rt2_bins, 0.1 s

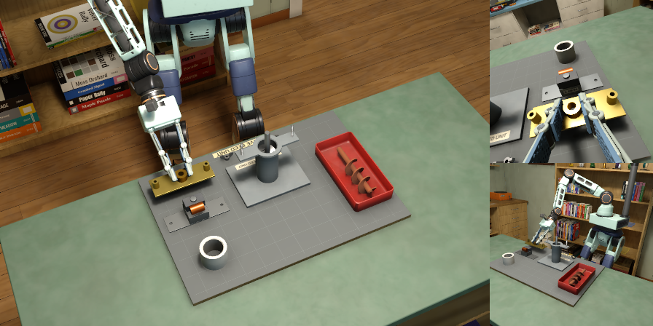R 645 -128 80, 79 19 -58, 23 -97 0, 29. Base. Camera 1741 -119 1388, -64 9 -77, 18 98 -3

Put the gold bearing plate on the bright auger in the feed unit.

0 128 128 146 129 128 129 255 128 128 128
